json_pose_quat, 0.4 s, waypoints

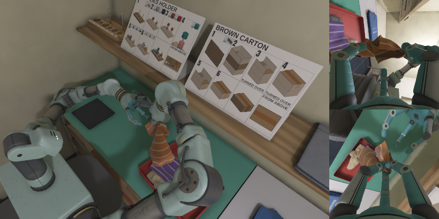R 462 -40 396, 15 36 -92, 97 14 21, 1, tips 0 -5 148, 7 6 147, -7 9 148. L 490 48 323, 11 -97 -20, 51 -11 85, 89, tips 0 52 147, 45 -26 147, -45 -27 147. Base. Camera 47 -437 1043, 53 46 -71, 70 -71 6
{"right": {"position": [0.462, -0.040, 0.396], "rotation": [0.057, -0.626, -0.754, -0.189], "gripper": 0.001, "thumb": [0.000, -0.005, 0.148], "index": [0.007, 0.006, 0.147], "middle": [-0.007, 0.009, 0.148]}, "left": {"position": [0.490, 0.048, 0.323], "rotation": [0.621, 0.735, 0.239, -0.127], "gripper": 0.089, "thumb": [0.000, 0.052, 0.147], "index": [0.045, -0.026, 0.147], "middle": [-0.045, -0.027, 0.147]}, "base": [0.000, 0.000, 0.000]}

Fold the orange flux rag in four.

{"right": {"gripper": 0.039, "thumb": [0.000, 0.025, 0.126], "index": [-0.024, -0.014, 0.118], "middle": [0.026, -0.015, 0.117]}, "left": {"position": [0.496, 0.030, 0.322], "rotation": [0.619, 0.736, 0.241, -0.128], "gripper": 0.090, "middle": [-0.045, -0.026, 0.147]}}
